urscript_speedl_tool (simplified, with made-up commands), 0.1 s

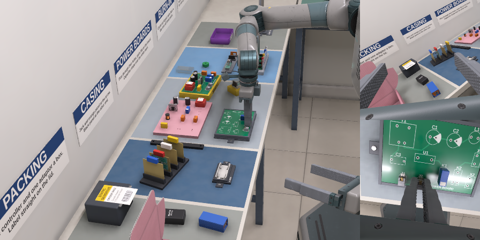R 186 1074 1696, 0 100 0, 26 0 97, 11. L 253 834 1042, -77 7 64, 63 28 73, 128. Base. Camera 1871, -4 53 85, 100 7 0

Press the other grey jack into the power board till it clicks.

right: speedl(in_tool([-0.003, 0.000, 0.023, 0.00, 0.00, 0.00]), a=5)
right: rq_move(255)
left: speedl(in_tool([0.000, 0.000, 0.000, 0.00, 0.00, 0.00]), a=5)
left: rq_move(0)
set_base([0.000, 0.000, 0.00])
